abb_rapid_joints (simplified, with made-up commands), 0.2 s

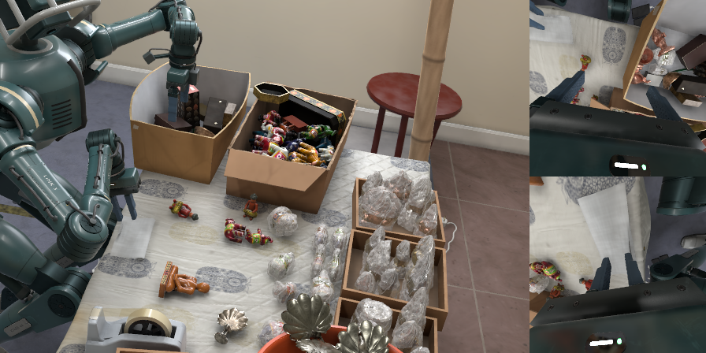R joints 62 29 -86 139 48 -103 5, 296 -65 607, 30 5 -95, -95 -11 -30, 26. L joints 105 51 -82 123 109 -101 74, 350 181 801, 0 0 -100, 0 100 0, 110. Torso joints 110. Camera 746 -1552 1717, -7 85 -53, 98 16 13
T_ROB_R: MoveAbsJ [61.7,29.4,-85.9,138.6,47.9,-103.0,5.3], v10, fine, tool0;
T_ROB_R: g_MoveTo 25.9;
T_ROB_L: MoveAbsJ [105.3,51.1,-81.9,122.6,109.2,-101.3,74.1], v10, fine, tool0;
T_ROB_L: g_MoveTo 110.0;
Set_torso [110.1];

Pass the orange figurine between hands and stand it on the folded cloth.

T_ROB_R: MoveAbsJ [61.2,31.7,-83.0,137.7,50.1,-102.6,7.5], v60, fine, tool0;
T_ROB_R: g_MoveTo 48.9;
